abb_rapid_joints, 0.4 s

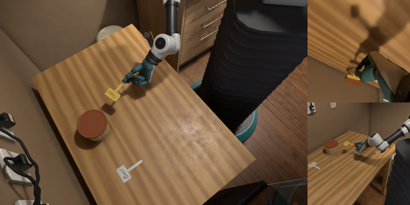R joints -41 38 102 -29 -46 -79, 251 -540 866, 65 -76 -7, 0 9 -100, 0, tips 16 41 124, 17 53 125, 7 45 63, -10 43 56, -22 42 50. Torso joints 441. Camera 682 -314 1613, -42 -11 -90, -17 98 -4
MoveAbsJ [-41.3,38.0,102.3,-29.3,-45.6,-79.3], vmax, fine, tool0;
g_MoveTo 0.0;
Set_thumb [15.7,41.0,123.8];
Set_index [16.8,52.9,125.0];
Set_middle [6.5,45.5,62.9];
Set_ring [-10.3,43.1,55.5];
Set_little [-22.0,41.8,50.4];
Set_torso [440.9];

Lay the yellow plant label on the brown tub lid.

MoveAbsJ [-23.9,39.2,93.8,-12.2,-44.0,-94.5], vmax, fine, tool0;
Set_thumb [18.0,52.1,119.7];
Set_index [18.4,42.5,120.8];
Set_middle [6.5,45.0,63.2];
Set_ring [-10.1,42.5,55.7];
Set_little [-21.6,41.8,50.3];
